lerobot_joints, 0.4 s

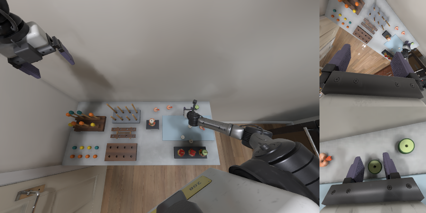R joints -7 39 -37 88 -21 -50 -88, 367 -385 42, 58 -33 -74, -50 -87 0, 46. L joints 107 26 -92 79 -76 98 -127, 593 134 637, 0 0 -100, 0 -100 0, 94. Torso joints 741. Base. Head -30 69. Camera 208 -28 925, 31 -18 -93, -50 -86 0
{"right_j1.pos": -6.9, "right_j2.pos": 38.9, "right_j3.pos": -37.2, "right_j4.pos": 88.4, "right_j5.pos": -21.3, "right_j6.pos": -49.6, "right_j7.pos": -88.2, "right_grip.pos": 48, "left_j1.pos": 106.6, "left_j2.pos": 26.3, "left_j3.pos": -92.3, "left_j4.pos": 78.7, "left_j5.pos": -76.3, "left_j6.pos": 97.9, "left_j7.pos": -126.9, "left_grip.pos": 100, "t1.pos": 741.4, "forward.pos": 0.0, "left.pos": 0.0, "turn_left.pos": 0.0, "pan.pos": -30.1, "tilt.pos": 68.7}

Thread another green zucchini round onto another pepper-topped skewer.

{"right_j1.pos": -6.2, "right_j2.pos": 37.0, "right_j3.pos": -37.6, "right_j4.pos": 84.1, "right_j5.pos": -23.4, "right_j6.pos": -47.2, "right_j7.pos": -86.9, "right_grip.pos": 44, "left_j1.pos": 106.6, "left_j2.pos": 26.3, "left_j3.pos": -92.3, "left_j4.pos": 78.7, "left_j5.pos": -76.3, "left_j6.pos": 97.8, "left_j7.pos": -126.9, "left_grip.pos": 100, "t1.pos": 741.4, "forward.pos": -0.2, "left.pos": 0.1, "turn_left.pos": 0.0, "pan.pos": -30.1, "tilt.pos": 68.7}
